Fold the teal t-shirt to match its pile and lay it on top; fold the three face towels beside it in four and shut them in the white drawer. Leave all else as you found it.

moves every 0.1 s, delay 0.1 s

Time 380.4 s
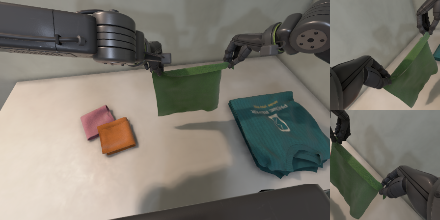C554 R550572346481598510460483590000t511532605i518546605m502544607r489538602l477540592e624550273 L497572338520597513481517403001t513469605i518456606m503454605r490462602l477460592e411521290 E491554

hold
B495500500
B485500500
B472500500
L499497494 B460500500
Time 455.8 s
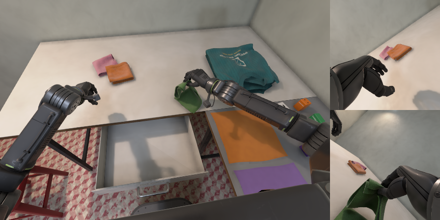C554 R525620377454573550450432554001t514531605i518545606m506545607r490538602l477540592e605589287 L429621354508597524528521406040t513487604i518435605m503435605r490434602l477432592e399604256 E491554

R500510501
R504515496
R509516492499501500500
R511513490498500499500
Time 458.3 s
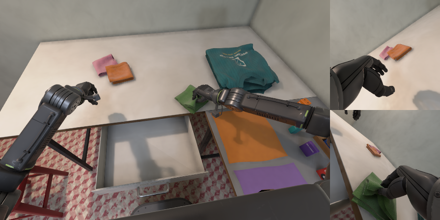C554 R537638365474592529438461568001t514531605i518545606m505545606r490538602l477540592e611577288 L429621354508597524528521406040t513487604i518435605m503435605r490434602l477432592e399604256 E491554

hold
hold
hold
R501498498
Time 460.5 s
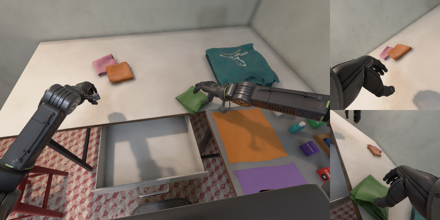C554 R541629361477594525436466569048t513509605i518570605m503570605r489570602l477572591e615566287 L429620354508597524528521406040t513487604i518435605m503435605r490434602l477432592e399603256 E491554

R510503507494502496500
R514508510491503495500
R514513510490503494500
R511520508492503495500
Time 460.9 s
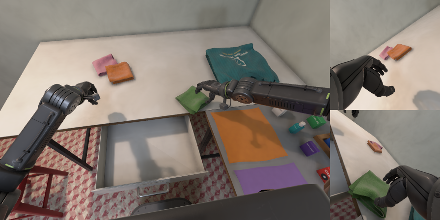C554 R544631363481597518437474573048t513509605i518570605m503570605r489570602l477572591e614563289 L429620354508597524528521406040t513487604i518435605m503435605r490434602l477432592e399603256 E491554

R506525505494502496500
R503527502
R501523500
R500515499500500499500
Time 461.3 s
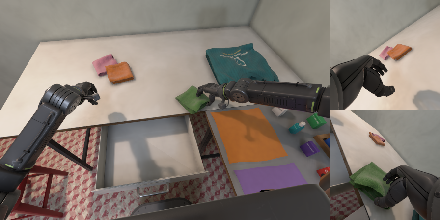C554 R547640365485598512438482576048t513509605i518570605m503570605r489570602l477572591e611563294 L429620354508597524528521406040t513487604i518435605m503435605r490434602l477432592e399603256 E491554

hold
hold
hold
hold
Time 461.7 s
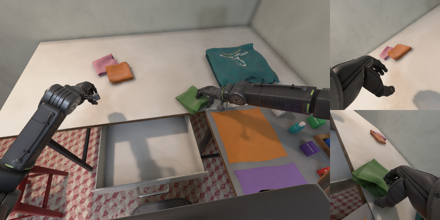C554 R547642365486598512437482576048t513509605i518570605m503570605r489570602l477572591e610565294 L429620354508597524528521406040t513487604i518435605m503435605r490434602l477432592e399603256 E491554

R499500499
hold
R499501499
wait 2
R500500499
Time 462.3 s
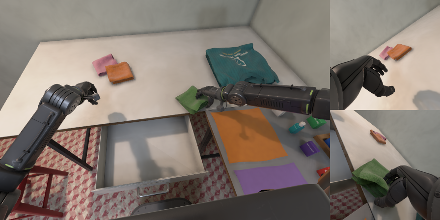C554 R547643365486598512437482576048t513509605i518570605m503570605r489570602l477572591e610566295 L429620354508597524528521406040t513487604i518435605m503435605r490434602l477432592e399603256 E491554

R500501499
hold
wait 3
R499500499499500499500
R498501500498500498500
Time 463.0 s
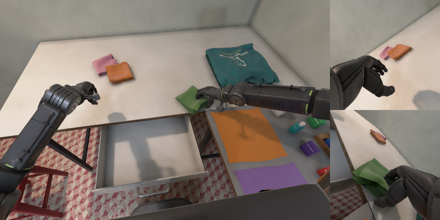C554 R547643365486598512437482576048t513509605i518570605m503570605r489570602l477572591e609566295 L429620354508597524528521406040t513487604i518435605m503435605r490434602l477432592e399603256 E491554

R498502500497500498500
R498502501497500498500
hold
R499500499498500499500
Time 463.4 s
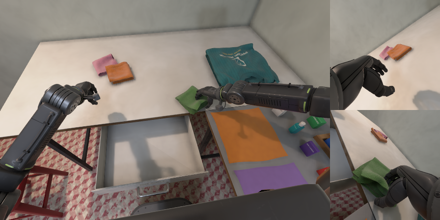C554 R547644366488599509437485576048t513509605i518570605m503570605r489570602l477572591e608565296 L429620354508597524528521406040t513487604i518435605m503435605r490434602l477432592e399603256 E491554

Ri500499500
hold
hold
hold
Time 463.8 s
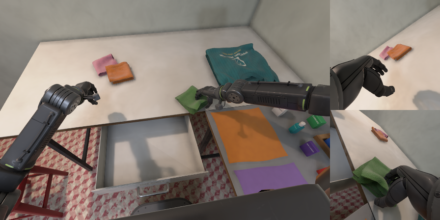C554 R546644366489599507437487577048t513509605i518570605m503570605r489570602l477572591e608565297 L429620354508597524528521406040t513487604i518435605m503435605r490434602l477432592e399603256 E491554

R500500499
R500501499
hold
R499501499
R499502499m500500501
hold
hold
hold
Rm500501500
hold
Rr500500501
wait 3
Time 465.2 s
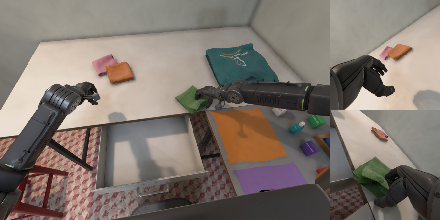C554 R546644366489599507437487577048t513509605i518570605m503570605r489570603l477572591e607565297 L429620354508597524528521406040t513487604i518435605m503435605r490434602l477432592e399603256 E491554

Rt500504500i500496500m500496500r500496500l500495500
Rt500505500i500495500m500495500r500495499l500494500
Ri500495500m500495500r500495499l500494500
Rt500505500i500495500m500495500r500495500l500494500
Rt500504500i500495500m500495500r500495500l500494500
Rt500504500i500495500m500495500r500495500l500494500
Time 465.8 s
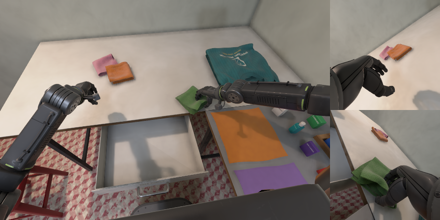C554 R546644366489599508437487576039t513513605i517566605m503565605r489565602l477565591e607565297 L429620354508597524528521406040t513487604i518435605m503435605r490434602l477432592e399603256 E491554

R501502498t500504500i500495500m500495500r500495500l500494500
Rt500504500i500494500m500495500r500495500l500495500
R501503498t500505500i500494500r500495500l500495500
Rt500505500i500494500m500496501r500495500l500495500
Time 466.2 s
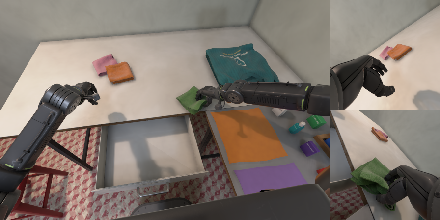C554 R546644366489599508437487576030t513518605i517561606m503560605r489559602l477557591e607565297 L429620354508597524528521406040t513487604i518435605m503435605r490434602l477432592e399603256 E491554

Rt500505500i500493500m500496501r500495500l500495500
Rt500505499i500492499m500496500r500494500l500495500
Rt500506500i500492499m500495500r500494500l500496500
R501503498i500492499m500495500r500494500l500495500
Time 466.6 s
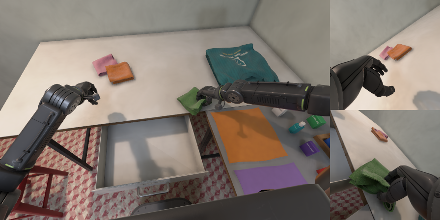C554 R546644366488599508437487576020t513523605i517556606m503556605r489554603l477551591e608565297 L429620354508597524528521406040t513487604i518435605m503435605r490434602l477432592e399603256 E491554

Rt500504500r500494499l500495500
Rt500506499i500493499m500496500r500493499l500495500
Rt499507499i500498499m500496500r500494499l500495500
Rm500496500r500494500l500495500
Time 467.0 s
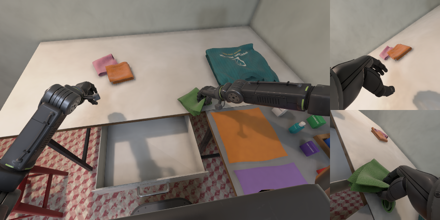C554 R546644366488599508437487576012t513526605i518551606m503551605r489547602l477545592e608565297 L429620354508597524528521406040t513487604i518435605m503435605r490434602l477432592e399603256 E491554

Rt500502499m500496500r500494500
R501503498t501509497i500494498m500499499r501499499l500503500
Rt502521492i500488496m500496498l500505500
Rt503531486i499484494m501493497
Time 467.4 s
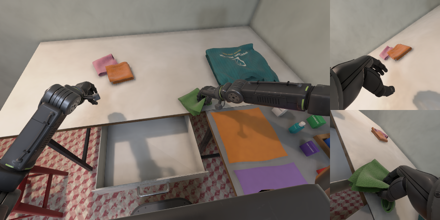C554 R546644366489599508437487576010t513527605i517551605m503549605r489543603l477541592e608565297 L429620354508597524528521406040t513487604i518435605m503435605r490434602l477432592e399603256 E491554

R501503498500500500500t504531485i499483493
Rt504529485
hold
R500502498501500501500i498482493m500491496r500498500
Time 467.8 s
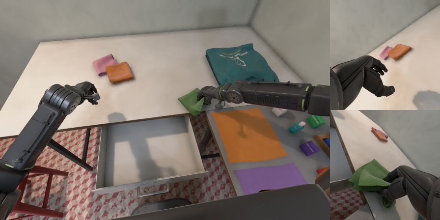C554 R546644366489599508437486576006t513531604i518550605m504550605r490546602l477546592e608565297 L429620354508597524528521406040t513487604i518435605m503435605r490434602l477432592e399603256 E491554

hold
R501503498501500501500l500499500
R501503498501500501500t504529485
R501503498502500501500t505529485
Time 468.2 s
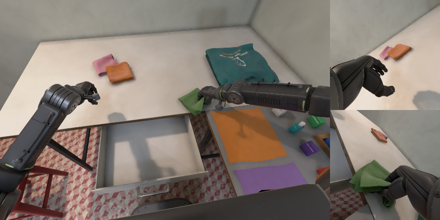C554 R546644366487599510437485576005t512532604i515550605m503550605r490545603l477546592e608565297 L429620354508597524528521406040t513487604i518435605m503435605r490434602l477432592e399603256 E491554

R501503498502500502500r500498499
R501503498502500502500
R501503498502500503500
R501503498503500503500
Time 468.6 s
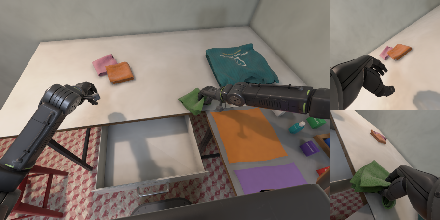C554 R546644366486598512437481575005t512532604i514550605m503550605r489545603l477545592e609566296 L429620354508597524528521406040t513487604i518435605m503435605r490434602l477432592e399603256 E491554

R501503498503500503500
R500503498503500503500
R500503499503500502500
R500502499502501502500
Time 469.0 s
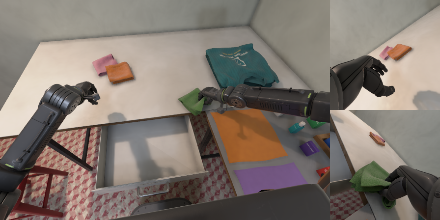C554 R546644366482597516438476574005t512532604i514550605m503550605r489545603l477545592e610568294 L429620354508597524528521406040t513487604i518435605m503435605r490434602l477432592e399603256 E491554

hold
R500503499501500501500
hold
hold
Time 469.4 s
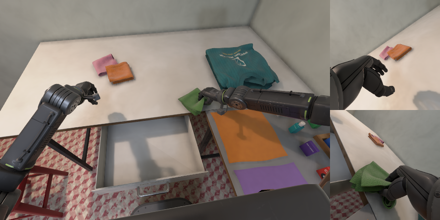C554 R546644366480596518438474574005t512532604i514550606m503550605r489545603l477545592e610569293 L429620354508597524528521406040t513487604i518435605m503435605r490434602l477432592e399603256 E491554

hold
R500499499
R500496499499501499500
R500490499498501499500
R500485499498501498500
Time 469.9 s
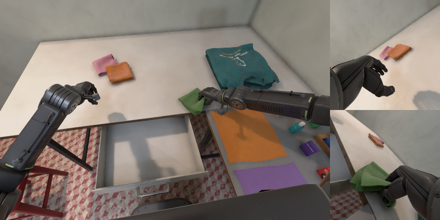C554 R546644366480596518438474574005t512532604i514550606m503550605r489545603l477545592e610569293 L429620354508597524528521406040t513487604i518435605m503435605r490434602l477432592e399603256 E491554

R500482499498500498500 L500499499
R499481499498500498500
R499481499498500499500
R499481499498500499500
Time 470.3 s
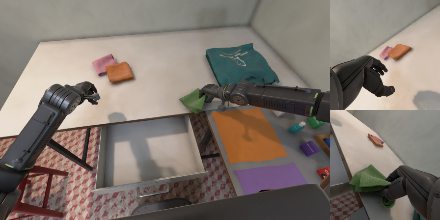C554 R546639366483597516438477575005t512532604i514550606m503550605r489545603l477545592e611566292 L429620354508597524528521406040t513487604i518435605m503435605r490434602l477432592e399603256 E491554

R499483499498500499500
R499487499
R499492499
hold
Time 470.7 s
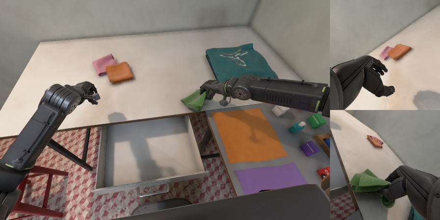C554 R546633366484598514438479575005t512532604i514550606m503550605r489545603l477545592e612563292 L429620354508597524528521406040t513487604i518435605m503435605r490434602l477432592e399603256 E491554

hold
hold
R499491498501501500500
R499481498502502500500
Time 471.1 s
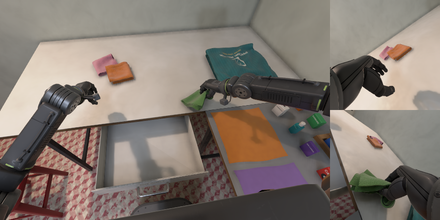C554 R546632366484598513438479575005t512532604i514550606m504550605r489545603l477545592e612562292 L429620354508597524528521406040t513487604i518435605m503435605r490434602l477432592e399603256 E491554

R497470497503503501500
R494463495504505501500
R490466493504506501500
R488472491504507501500
